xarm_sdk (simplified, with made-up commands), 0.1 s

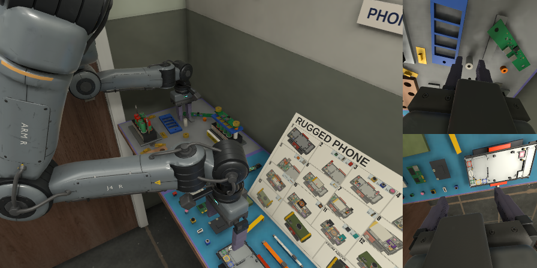R 240 -330 926, 0 0 -100, 0 -100 0, 94. L 438 254 847, 0 0 -100, 100 0 0, 30. Base. Camera 0 -640 1497, 40 69 -60, 86 -51 -2
right.set_servo_cartesian([239.8, -329.9, 925.5, -180.0, 0.0, 0.0])
right.set_gripper_position(850)
left.set_servo_cartesian([437.7, 253.7, 846.7, -179.9, 0.0, 89.9])
left.set_gripper_position(274)
base.move(0.0, 0.0, 0.0)

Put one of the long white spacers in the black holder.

right.set_servo_cartesian([240.0, -330.1, 925.4, -180.0, 0.0, 0.0])
left.set_servo_cartesian([437.9, 253.9, 833.7, -180.1, 0.0, 89.9])
base.move(0.0, 0.1, 0.0)
